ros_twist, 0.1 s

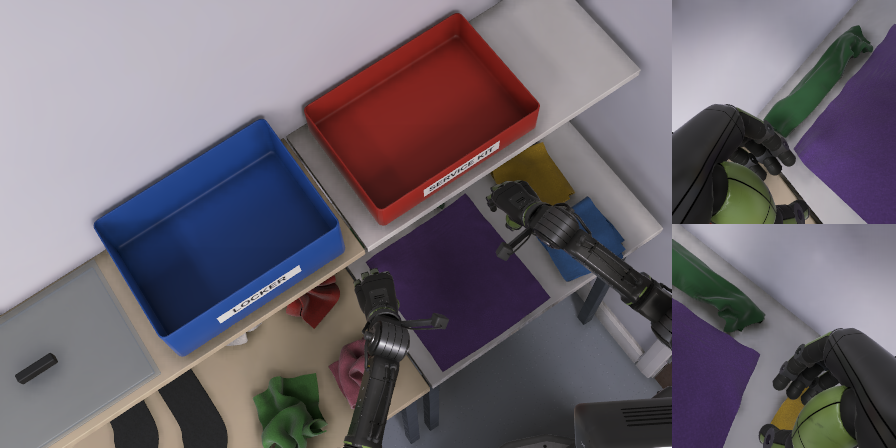R 578 -232 86, 13 -1 -99, 99 -2 13, 31, tips 15 24 124, 21 70 125, 4 70 125, -12 70 122, -28 72 109. L 575 67 86, 17 -8 -98, -91 38 -19, 31, tips 15 -24 125, 21 -70 126, 4 -70 125, -13 -70 121, -28 -73 109. Base. Camera 52 321 1932, 36 -13 -92, -55 -83 -10

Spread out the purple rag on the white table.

right_twist: {linear: {x: -0.077, y: 0.000, z: -0.001}, angular: {x: 0.00, y: -0.05, z: 0.00}}
right_gripper: {position: 0.031}
right_thumb: {thumb_x: 0.000, thumb_y: 0.000, thumb_z: 0.000}
right_index: {index_x: 0.000, index_y: 0.000, index_z: 0.000}
right_middle: {middle_x: 0.000, middle_y: 0.000, middle_z: 0.000}
right_ring: {ring_x: 0.000, ring_y: 0.000, ring_z: 0.000}
right_little: {little_x: 0.000, little_y: 0.000, little_z: 0.000}
left_twist: {linear: {x: -0.062, y: -0.022, z: -0.001}, angular: {x: 0.04, y: 0.12, z: 0.50}}
left_gripper: {position: 0.031}
left_thumb: {thumb_x: 0.000, thumb_y: 0.000, thumb_z: 0.000}
left_index: {index_x: 0.000, index_y: 0.000, index_z: 0.000}
left_middle: {middle_x: 0.000, middle_y: 0.000, middle_z: 0.000}
left_ring: {ring_x: 0.000, ring_y: 0.000, ring_z: 0.000}
left_little: {little_x: 0.000, little_y: 0.000, little_z: 0.000}
cmd_vel: {linear: {x: 0.000, y: 0.000}, angular: {z: 0.00}}
